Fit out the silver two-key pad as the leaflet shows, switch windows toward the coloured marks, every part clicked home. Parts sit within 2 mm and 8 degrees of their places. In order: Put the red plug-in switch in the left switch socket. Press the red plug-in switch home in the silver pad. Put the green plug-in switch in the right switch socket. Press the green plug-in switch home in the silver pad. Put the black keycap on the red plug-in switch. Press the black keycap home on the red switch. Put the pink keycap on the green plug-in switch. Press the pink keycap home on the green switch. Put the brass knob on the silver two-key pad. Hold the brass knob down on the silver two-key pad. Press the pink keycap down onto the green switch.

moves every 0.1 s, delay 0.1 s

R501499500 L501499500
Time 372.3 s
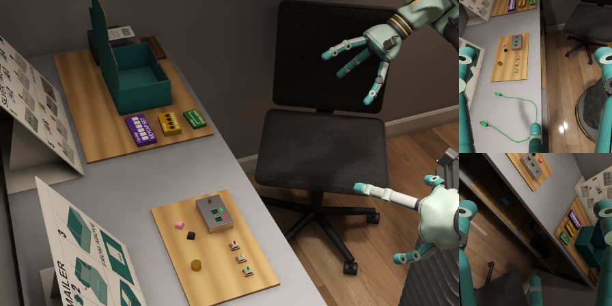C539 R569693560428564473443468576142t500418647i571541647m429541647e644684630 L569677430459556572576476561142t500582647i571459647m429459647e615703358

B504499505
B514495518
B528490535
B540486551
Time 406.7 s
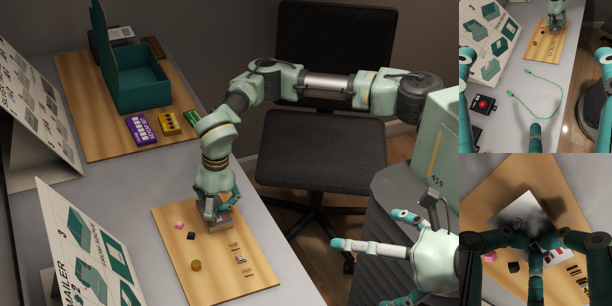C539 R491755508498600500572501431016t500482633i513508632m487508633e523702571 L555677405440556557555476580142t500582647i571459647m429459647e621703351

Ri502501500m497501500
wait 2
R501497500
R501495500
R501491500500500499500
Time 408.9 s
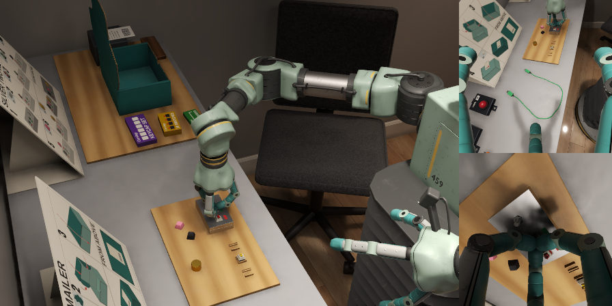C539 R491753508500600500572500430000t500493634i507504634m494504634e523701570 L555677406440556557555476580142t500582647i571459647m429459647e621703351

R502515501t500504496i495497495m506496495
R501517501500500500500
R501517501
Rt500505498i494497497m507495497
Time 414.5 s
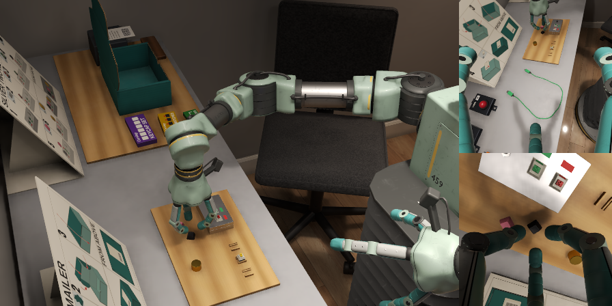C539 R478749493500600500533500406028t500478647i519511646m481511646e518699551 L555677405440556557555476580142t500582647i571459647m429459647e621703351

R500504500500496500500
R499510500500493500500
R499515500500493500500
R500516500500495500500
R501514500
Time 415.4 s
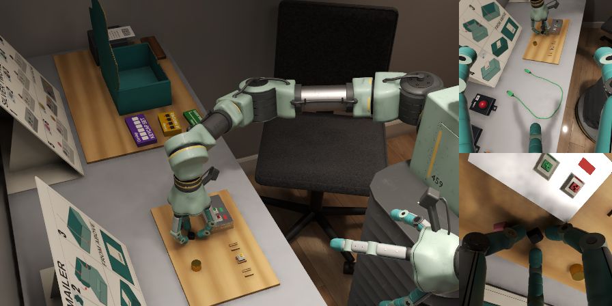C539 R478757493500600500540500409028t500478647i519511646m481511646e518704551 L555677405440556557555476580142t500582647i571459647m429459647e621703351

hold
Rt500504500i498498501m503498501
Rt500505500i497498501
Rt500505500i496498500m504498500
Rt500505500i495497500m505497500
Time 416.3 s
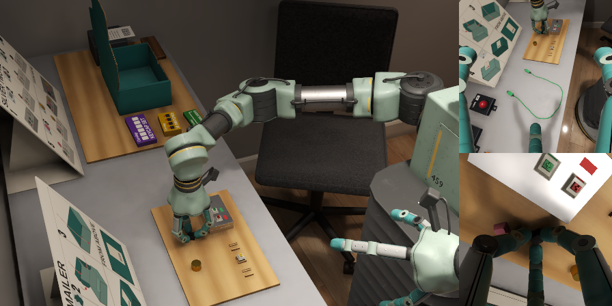C539 R477757493500600500540500408014t500486647i513507647m487509648e518703551 L555677405440556557555476580142t500582647i571459647m429459647e621703351

R501499501t500505498i495498497m506495497
R502493501i496498497
R504486502500498500500m506496497
R509476505500493500500t500504498e500490505
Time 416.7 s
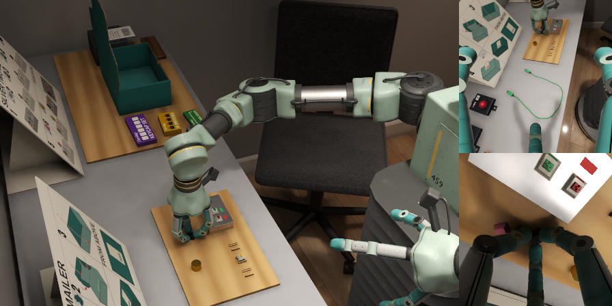C539 R478756493500600500540500409012t500486647i512507647m487508648e518702551 L554677405440556557555476580142t500582647i571459647m429459647e621703351

R517471509500486500500
R527471515500477500500
R535477519500470500500
R536486519500470500500
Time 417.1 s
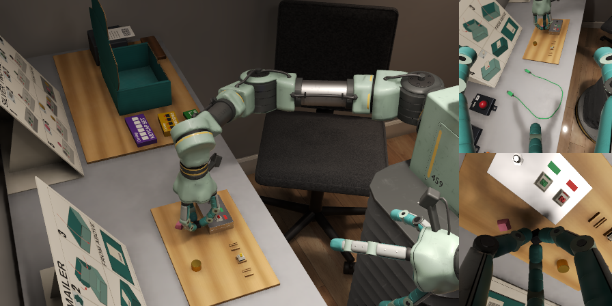C539 R484747496500600500557501418012t500486647i512506647m487508647e519698559 L555677405440556557555476580142t500582647i571459647m429459647e621703351

R531494516500474499500
R520500510500484499500
R509503505
R503503501
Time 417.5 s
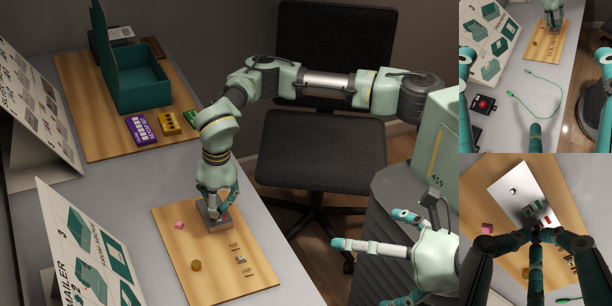C539 R493745501500600500578500437012t500486647i512506647m487508647e521697566 L555677406440556557555476580142t500582647i571459647m429459647e621703351

R501502500
hold
R501500501
hold
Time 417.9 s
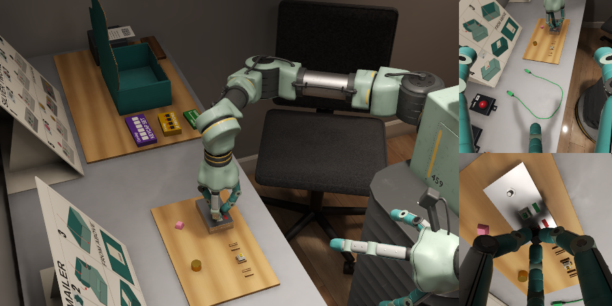C539 R494746501500600500578500438012t500486647i512506647m487508647e521697566 L555677405440556557555476580142t500582647i571459647m429459647e621703351

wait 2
R500502501499502499500
R500505501499504499500
R500505501
hold
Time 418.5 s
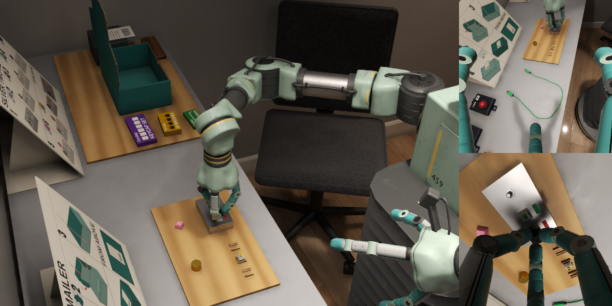C539 R493748501501600499576499435012t500486647i512506647m487508647e521699566 L555677405440556557555476580142t500582647i571459647m429459647e621703351

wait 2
R501499501
R500500501499501500500i497499499m505495497
R500501501
R500501501
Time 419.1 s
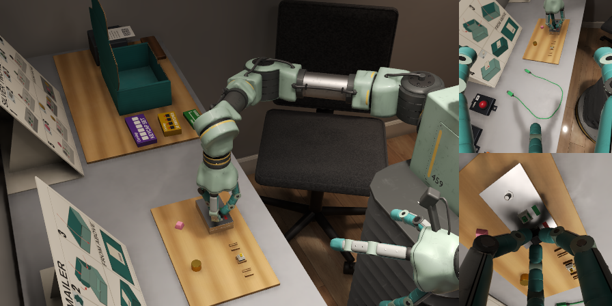C539 R493748502501600499575498434012t500486647i512507647m487508647e521699566 L555677405440556557555476580142t500582647i571459647m429459647e621703351

R501501501
R501501501
R501501500
hold
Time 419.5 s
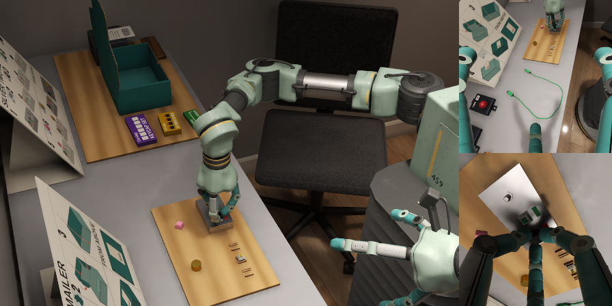C539 R493749502501600499575498434013t500486647i512507647m487508647e521700566 L555677405440556557555476580142t500582647i571459647m429459647e621703351

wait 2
Rt500503499i498499499m504496498
Rt500501499i499500499m501499499
Rt500499500i501500500m499500500
Rt500498500i502501500m498501500
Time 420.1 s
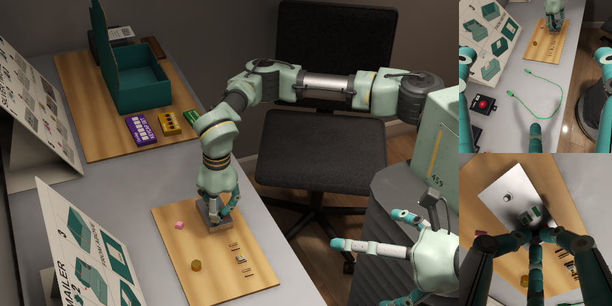C539 R493749502501600499575498434014t500486647i513507647m486508648e521700566 L555677405440556557555476580142t500582647i571459647m429459647e621703351

Rt500497500i503502500m497502500
Rt500496500i504503500m496502500
Rt500496500
Rm499501499
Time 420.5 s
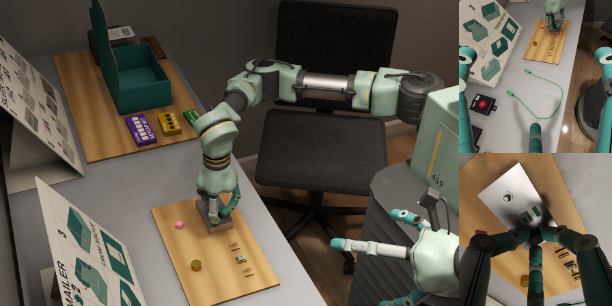C539 R493749502501600499575498434021t500482647i516509647m483510648e521700566 L555677405440556557555476580142t500582647i571459647m429459647e621703351

Rm500500499
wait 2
R501497501
R501495501
R501492501501500501500
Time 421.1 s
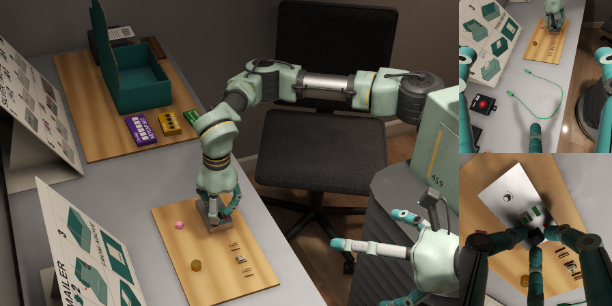C539 R493749502501600499575498434024t500480647i517510647m483510647e521699566 L555677405440556557555476580142t500582647i571459647m429459647e621703351

R502490500
R502489500
R502490500
R501493500501500500500
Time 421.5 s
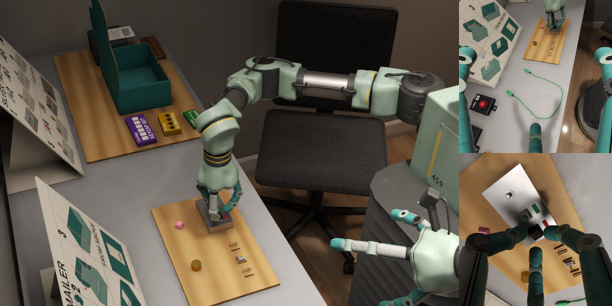C539 R493746502500600499575499434024t500480647i517510647m483510647e521697566 L555677405440556557555476580142t500582647i571459647m429459647e621703351

hold
hold
R501499501
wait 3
R501500501t500506500i495497500m504497500
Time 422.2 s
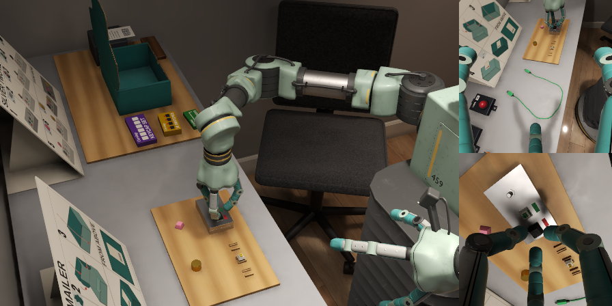C539 R493745502500600500575500434024t500480647i517510647m483510647e521697565 L555677405440556557555476580142t500582647i571459647m429459647e621703351

hold
R501501500t500506500i495497500m504497500
Rt500506500i495497500m505497500
R501501500t500506500i495497500m505498500
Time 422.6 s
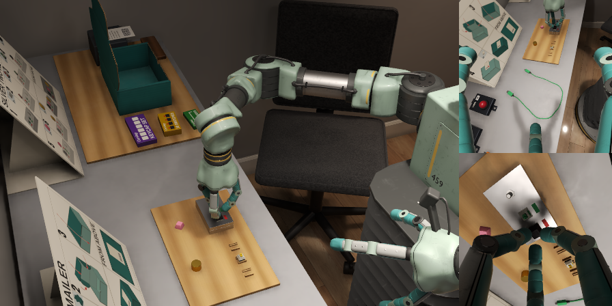C539 R493746501500600500575500434011t500487647i512507647m487507647e521697565 L555677405440556557555476580142t500582647i571459647m429459647e621703351

R501501501t500506500i495497500m505497500
R501505501t500506500i494497500m505497500
R501509501i495497500m505497500
R501512501i496497499m505497499
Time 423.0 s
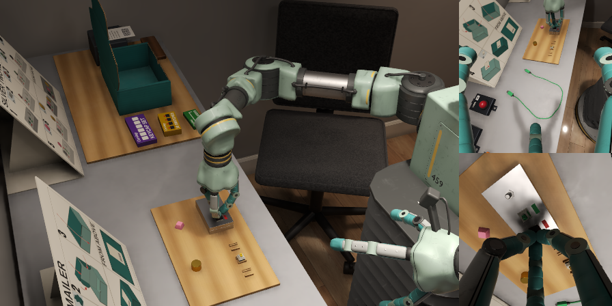C539 R493748502500600500575500434000t500493648i507505648m492505648e521698566 L555677405440556557555476580142t500582647i571459647m429459647e621703351

R501512501t500510495i487492492m512493493
R501511501500500500500t500520488i475485481m524486482
Rt500534473i461477458m538478460
Rt500536470i459476453m540477455
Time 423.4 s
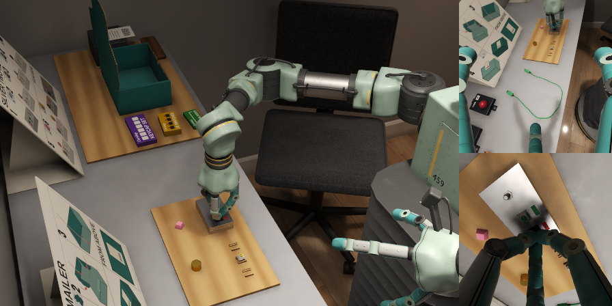C539 R494748501499600500575500434000t500494647i507504648m493504647e521699566 L555677405440556557555477580142t500582647i571459647m429459647e621703351

hold
hold
R501502501t500535471i459476454m540477456
R501495501t500525481i468481469m531482470
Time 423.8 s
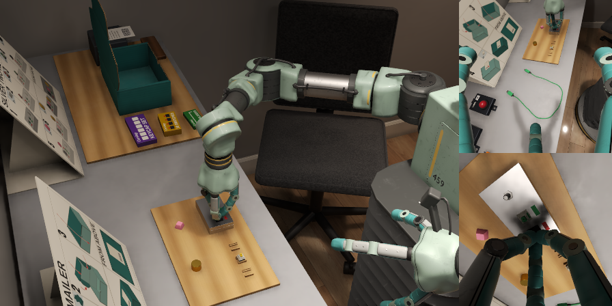C539 R494748501500600500575500434000t500494647i506504648m493504647e521699566 L555677405440556557555476580142t500582647i571459647m429459647e620703351

R501490501t500503494i491494490m509495491
R501485501t500486499i510505498m490506499
R501485501t500483500i513508499m487508500
R502489501t500486502i513508502m488508502
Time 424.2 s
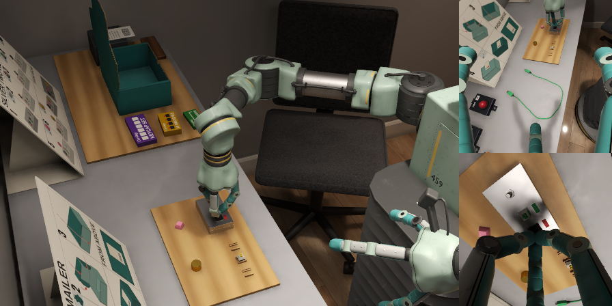C539 R493745501500600500575500434014t500484646i512507645m487507645e521696566 L554677405440556557555476580142t500582647i571459647m429459647e621703351

R501493501t500494501m493504501
hold
Ri501500500
R501499500
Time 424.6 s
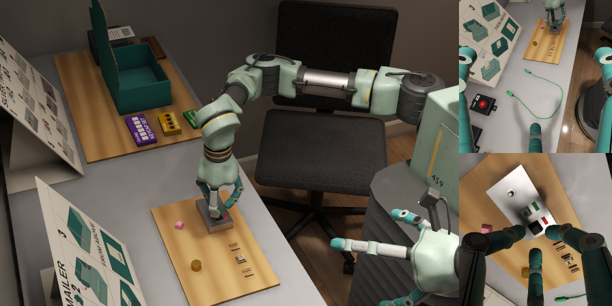C539 R493743502500600500575500434029t500477647i519511647m481511646e521695566 L555677405440556557555476580142t500582647i571459647m429459647e621703351

hold
R500499500
R492498501500499500500
R481498501500498500500
R468499501500497500500
R460502500500496500500
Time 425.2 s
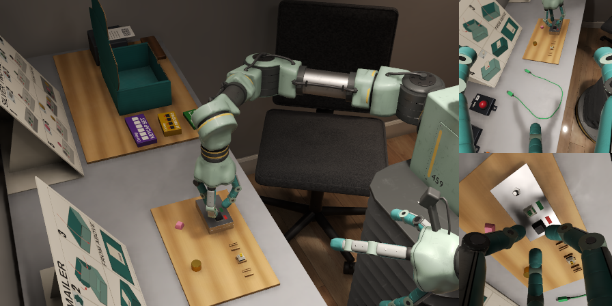C539 R489743502501600500576500435029t500477647i519511646m481511646e520694563 L555677405440556557555476580142t500582647i571459647m429459647e621703351

R457506500500495501500
R460510500500496501500
R470514501500497501500
R481516501
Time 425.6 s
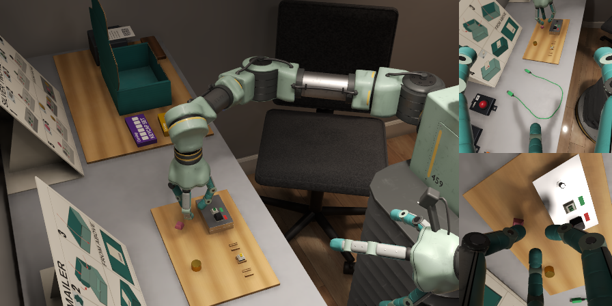C539 R475746501501600500579500439029t500477647i519511646m481511646e518694556 L554677405440556557555476580142t500582647i571459647m429459647e621703351

R491512501
hold
hold
hold
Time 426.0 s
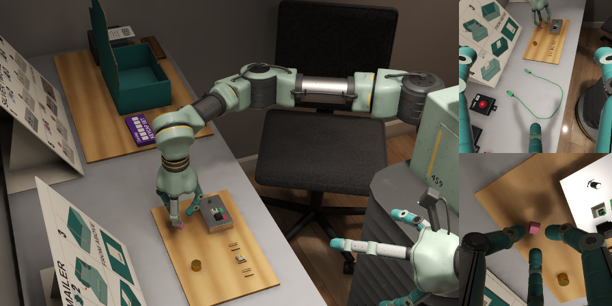C539 R471750502500600500580500440029t500477647i519511646m481511646e518696554 L555677405440556557555476580142t500582647i571459647m429459647e621703351

R500504500500499500500
R500509499500498500500
R500514499
R500514500
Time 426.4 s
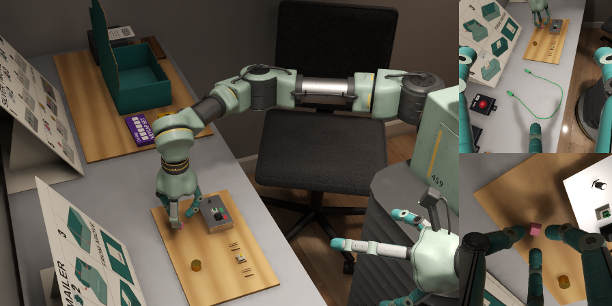C539 R471753501501600500581500441029t500477647i519511646m481511646e518697554 L555677405440556557555476580142t500582647i571459647m429459647e621703351

R500512501
R501509501
hold
hold
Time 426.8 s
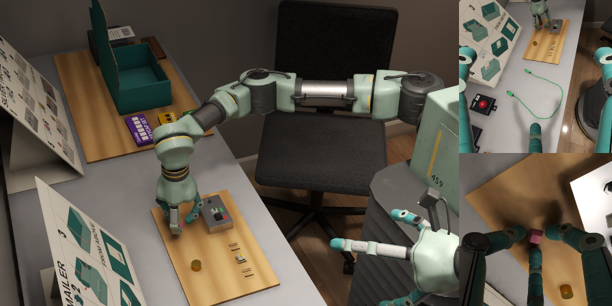C539 R471757501500600500581500441029t500477647i519511646m481511646e518700553 L555677405440556557555476580142t500582647i571459647m429459647e621703351

hold
Rt500505500i497498500m503498500
Ri496498500m504498500
Rt500505500i496498500m504498500
Rt500505500i496498500m504498500
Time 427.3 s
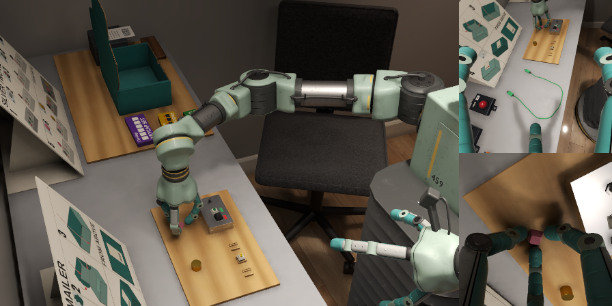C539 R470757501500600500581500441022t500482647i517509647m483510647e518700553 L555677405440556557555476580142t500582647i571459647m429459647e621703351

Rt500505500i496498500m504498500
Rt500505500i496498500m504498500
Rt500505500i496497500m504497500
Rt500502499i497498499m503498499
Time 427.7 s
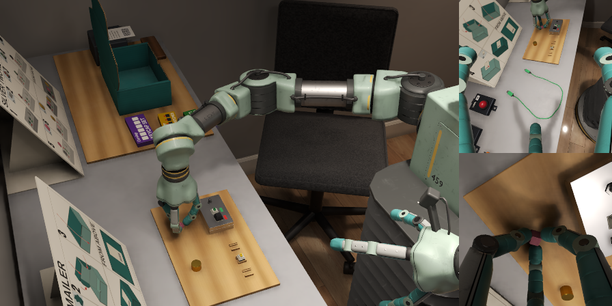C539 R470757501500600500581500441014t500487647i513508647m487508647e518700554 L555677405440556557555476580142t500582647i571459647m429459647e621703351

R501498501t500503498i495497497m504497497
R502493501500501500500
R504486501500504500500i496498497
R511477503500511500500m504499498
